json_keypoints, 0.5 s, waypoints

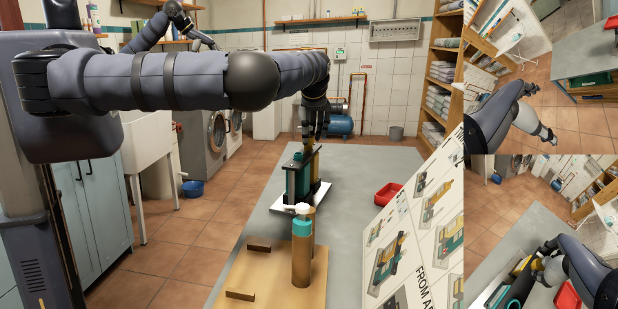R 617 -30 167, -5 -1 -100, 51 86 -3, 25, tips 16 25 124, 21 65 126, 5 67 126, -13 60 122, -28 62 110. L 418 446 346, 0 0 -100, -100 0 0, 96, tips 15 12 123, 21 -106 124, 4 -106 125, -13 -107 122, -28 -104 102. Base. Camera 250 -839 425, 18 93 -32, 98 -21 -5
{"right": {"points": [623.3, -29.3, 286.7, 605.9, -49.4, 167.5, 629.0, -10.8, 166.1], "thumb": [15.6, 25.4, 124.3], "index": [21.1, 64.5, 125.6], "middle": [4.7, 66.5, 125.6], "ring": [-12.8, 60.1, 121.7], "little": [-27.9, 62.1, 109.5]}, "left": {"points": [417.7, 446.3, 466.2, 359.7, 446.3, 346.2, 475.7, 446.2, 346.2], "thumb": [15.0, 12.0, 123.1], "index": [21.1, -105.6, 124.2], "middle": [4.0, -106.2, 125.3], "ring": [-12.6, -106.9, 121.5], "little": [-28.2, -104.4, 102.2]}, "base": [0.0, 0.0, 0.000]}

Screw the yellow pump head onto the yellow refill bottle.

{"right": {"points": [623.0, -30.3, 280.4, 609.8, -42.8, 160.8, 625.3, -17.3, 160.2], "thumb": [16.2, 32.7, 122.9], "index": [20.8, 60.7, 124.8], "middle": [4.4, 62.9, 124.2], "ring": [-12.9, 60.6, 121.7]}, "left": {"points": [417.7, 446.3, 466.1, 359.7, 446.3, 346.1, 475.7, 446.2, 346.1]}}
